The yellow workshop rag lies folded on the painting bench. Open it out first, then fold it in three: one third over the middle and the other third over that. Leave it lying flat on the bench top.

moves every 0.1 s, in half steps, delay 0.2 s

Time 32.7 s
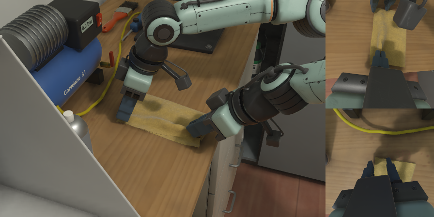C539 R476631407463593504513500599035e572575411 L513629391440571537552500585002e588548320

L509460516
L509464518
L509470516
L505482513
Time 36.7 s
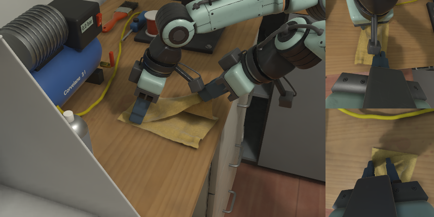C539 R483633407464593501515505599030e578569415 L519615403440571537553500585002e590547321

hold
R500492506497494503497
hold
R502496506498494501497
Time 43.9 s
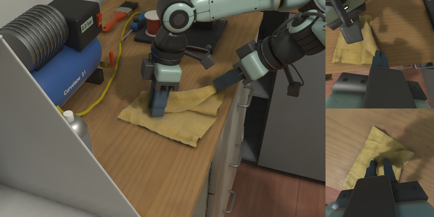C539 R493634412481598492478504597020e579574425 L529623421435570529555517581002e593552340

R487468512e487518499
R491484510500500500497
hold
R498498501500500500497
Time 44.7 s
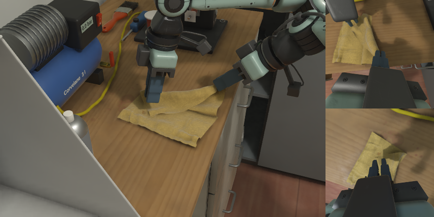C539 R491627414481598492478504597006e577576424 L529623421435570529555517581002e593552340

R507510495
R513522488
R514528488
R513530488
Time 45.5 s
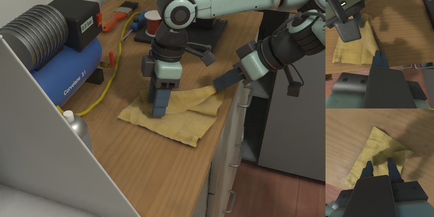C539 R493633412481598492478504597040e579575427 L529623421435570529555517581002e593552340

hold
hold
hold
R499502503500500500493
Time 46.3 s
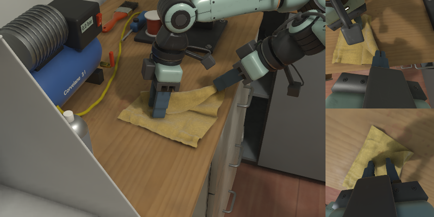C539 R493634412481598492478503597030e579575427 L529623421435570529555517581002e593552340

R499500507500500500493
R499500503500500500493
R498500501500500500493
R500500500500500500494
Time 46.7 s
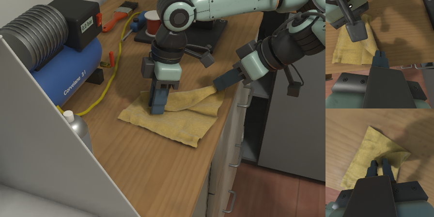C539 R493634414481598492478503597016e579576427 L529623421435570529555517581002e593552340

R500500500500500500496
hold
R500500500500500500497
hold
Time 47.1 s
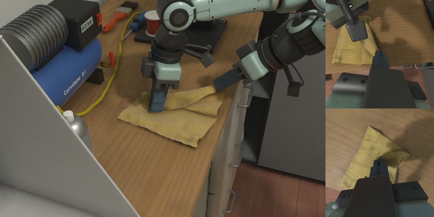C539 R493634414481598492478503597005e579576427 L529623421435570529555517581002e593552340

hold
hold
hold
R492482507499506503500
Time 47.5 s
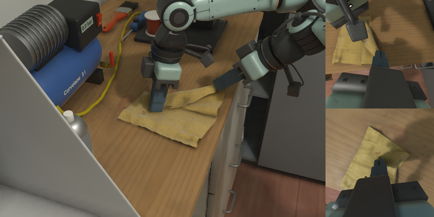C539 R493634414481598492478503597002e579576427 L529623421435570529555517581002e593552340

R485464517499512507500
R482448529495520509500
R484442541492528512500
R490446549487532512500
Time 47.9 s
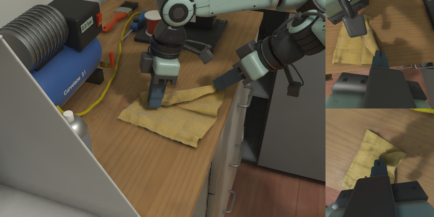C539 R492631415478597493482503598002e579575427 L528623421435570529555517581002e593552340

R496452558486536514500
R500464565486536514500
R507478571487534516500
R513494570489532515500
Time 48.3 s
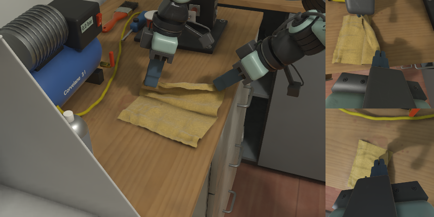C539 R490622424470595491500509600002e582573429 L529623421435570529555517581002e593552340

R518506566490530517500
R518514555493524514500
R516518543495520513500
R511514526
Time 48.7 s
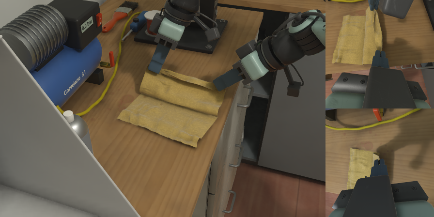C539 R493621435459591492517516597002e590568435 L529623421435570529555517581002e593552340

hold
hold
hold
R495508513494500502500 L499506520494500502500
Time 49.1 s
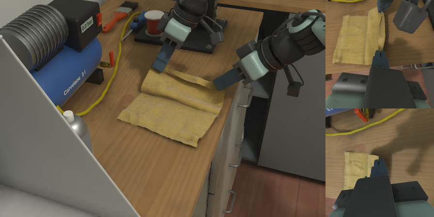C539 R494623439455589493522519596002e595565437 L529623421435570529555517581002e593552340

R490518528488500507500 L499514539486498503500
R485528543482498509500 L499522561480498504500
R485532547479498513500e500546548 L498526570476496504500
R488530546479498511500e504548546 L501528571476498504500
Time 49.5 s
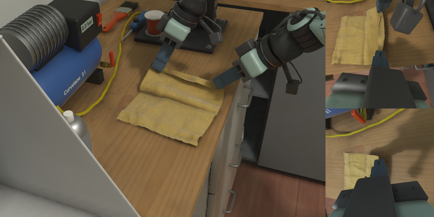C539 R493624442453588490522523595002e595567438 L528624425434570526555521581002e593554343

R495528541479500511500 L502528564476498504500
R501524534480500510500 L507528553478500505500
R504520526483500507500 L510524539481500506500
R504512516489500505500 L507518523487500505500
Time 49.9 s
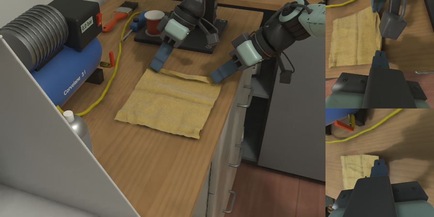C539 R492629449448583479519536591002e596574446 L529628436432572515553534578002e592565358

hold
hold
hold
R500500500
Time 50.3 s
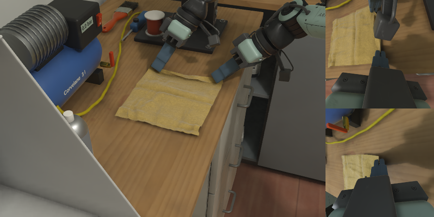C539 R493632452445580474518542589002e597578449 L530631440430571510552541575002e594573365

hold
L500500500506500498522
L501500502515500494500
L502502504525500492500
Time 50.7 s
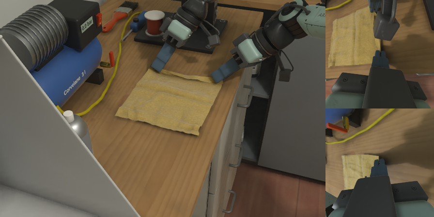C539 R493632452445580474518542589002e597578450 L530631440430571510552541575002e594573365

L503506507534500488500
L504506509538500487500
L504504509541500483500
L506500519539500484500
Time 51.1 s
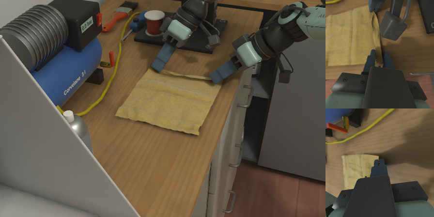C539 R493632452445580474518542589002e597578450 L530631441434572520554527580024e593570362

L512494534534500488500
L512474534525500492500
L506448519515500494500
L485438485507500497500
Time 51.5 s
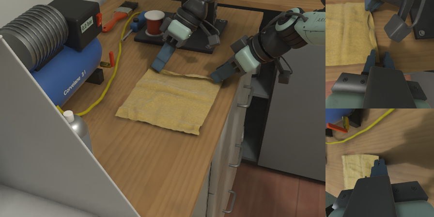C539 R493632452445580474518542589002e597578450 L531631445440571536555505583024e591566357

L458454446
L436480416
L422498404
L414504401
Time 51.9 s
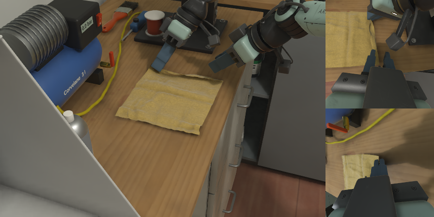C539 R493632452445580474518542589002e597578450 L528623441441571539555500584024e590563353

L414506401
L415508403
L421512407
L434520423
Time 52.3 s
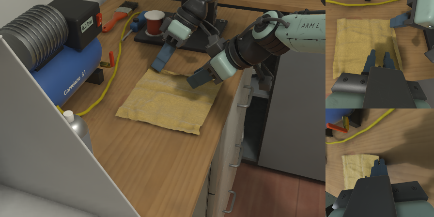C539 R493632452445580474518542589002e597578450 L514623425441571539555500584024e584559341

L455532443
L473540466
L487546479
R499500503 L493538488
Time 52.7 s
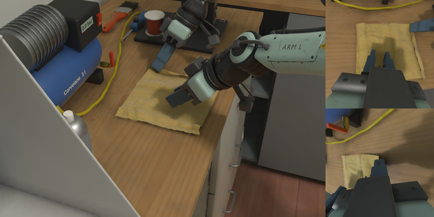C539 R493632452445580474518542589002e597578450 L503627413441571539555500584024e579559333

R498500505 L498524494
R497500508
R498500512
R496500512
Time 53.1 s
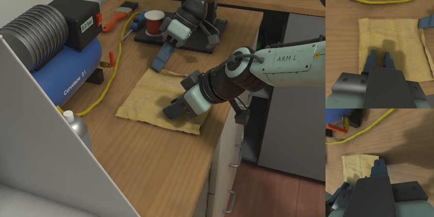C539 R492631453445580474518542589002e597578450 L502632411441571539555500583024e578560334

R498502512
R497500508
hold
R499500503
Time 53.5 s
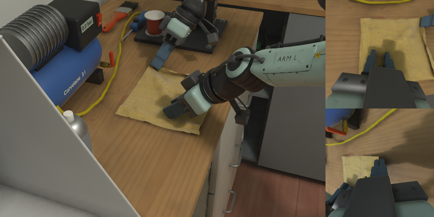C539 R492631454445580474518542589002e596579450 L502632411441570539555500583024e578560334

hold
hold
hold
R499502498509500496532
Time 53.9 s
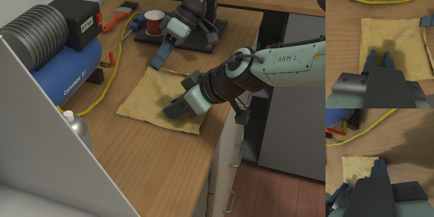C539 R492632455445580474518542589002e596579450 L502632411441570539555500583024e578560334

R499504498520500492500
R499504498532500489500
R501510502540500486500
R502510504541500485500
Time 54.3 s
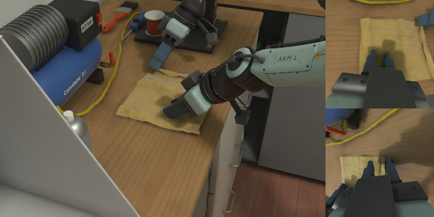C539 R492631454447582479519535592034e595578448 L502632411441570539555500583024e578560334

R500508506541500485500
R506504519534500488500
R511500532525500492500 L500502500
R517494547515500494500 L501482502
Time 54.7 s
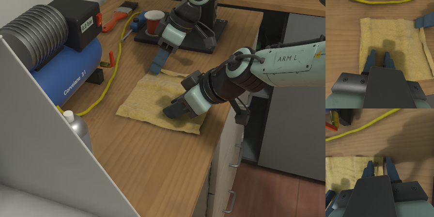C539 R492633455455589499521511597034e592574442 L502632411441570539555500583024e578560334

R517488547511500495500 L504460509
R511466532505498491500 L515442526
R505448507502496488500 L529444544499500498500
R498454486497494482500 L548464571
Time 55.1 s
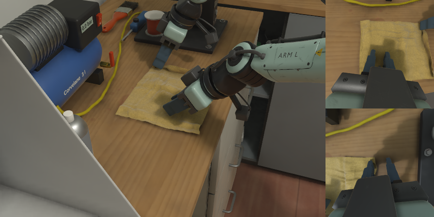C539 R495632462459591508521501598034e592572441 L502629412441571539555500584024e578559333

R496474474496494480500 L560484590497502497500e512514551
R495494478498496484500 L570498603497502497500
L572502607497502497500
L573504604498500496500
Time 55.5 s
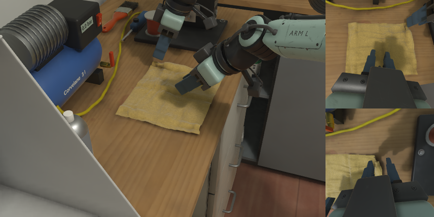C539 R495625460467594506518500598034e587575438 L510623423442572538555500583024e580559337

L571502601498500496500
L558502584498500496500
L544502564
L526502537
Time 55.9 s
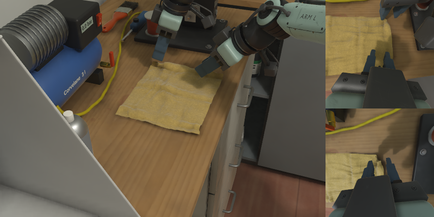C539 R494625459470595506518500598034e584576437 L523623441444574538556500583024e584564349

hold
hold
hold
hold
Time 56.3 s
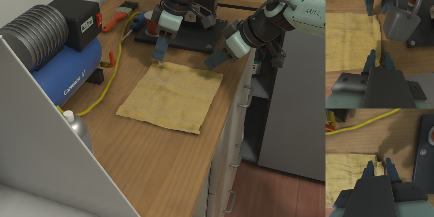C539 R494625459470595506518500598034e584576436 L527624447444574537556500583024e586568356

R499514498500498500500 L498514501500500500510
R498528496 L496528502500498500500
R497538497500496500500 L494540500
R497538499 L496538502
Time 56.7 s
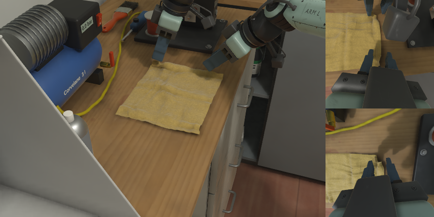C539 R494626459469595506517500599034e584576437 L527624447444574537556500583034e586568356

R500534500 L497534499
R500528500 L500528500
R500518500 L500518500
L500510500
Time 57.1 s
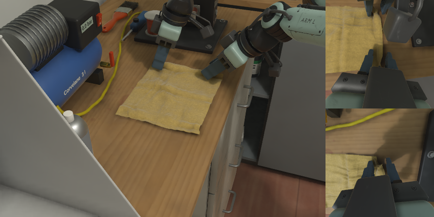C539 R494632459469595505516500599034e585577438 L526631447444574537555500584034e586570357

hold
hold
R499502498500500500493 L499502498500500500493
R498502496 L498502496
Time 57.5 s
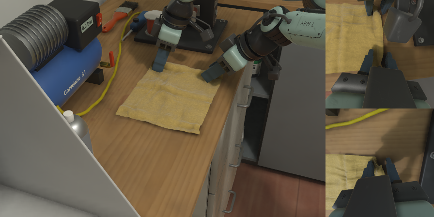C539 R494634459469595505516500599034e585578438 L526632447444574537555500584034e586570358

R498502494 L497502493
R497502493500500500493 L497502493499500498493
R497502493 L496502491
R497502493500500500493 L497502493500500500493
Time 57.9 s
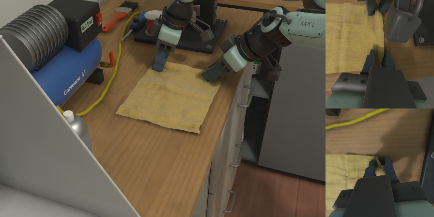C539 R494634458469595505516500599020e585578438 L526632446444574537555500584020e586570357

R498502494
R498498494502500499495 L498498494502500499495
R495480489509500496500 L495480487509500496500
R491462478520500492497 L490460476519500492497
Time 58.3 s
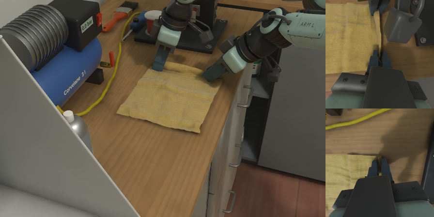C539 R493634457469595505516500599008e585577438 L526632445444574537555500584006e586569356

R483448457530500488500 L482446456530500490500
R478448440538500487500 L477450438537500485500
R472466427541500485500 L472466427541500483500
R471486423541500485497 L471486423541500483497
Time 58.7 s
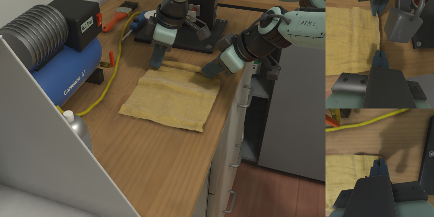C539 R492628453474595516515488598005e582576433 L524626441447572545555488583002e584565350

R472508427540500486504 L474508426540500486504
R476522436536502487504 L477522434536500487500
R482532451527500491500 L483532447526500489500
R487532464519500494500 L487532462517500493500
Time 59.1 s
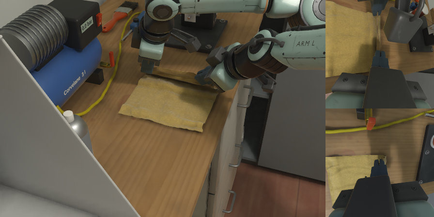C539 R487626440483591538513464592002e573578418 L519624428454564561552464577002e581557334

R492522481 L492522480509500496500
R496512491
R499504498
hold
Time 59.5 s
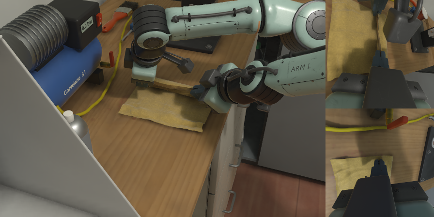C539 R485631435486587547512454588002e568583410 L517629422456559568551454573002e581556331

hold
L499500498
hold
hold
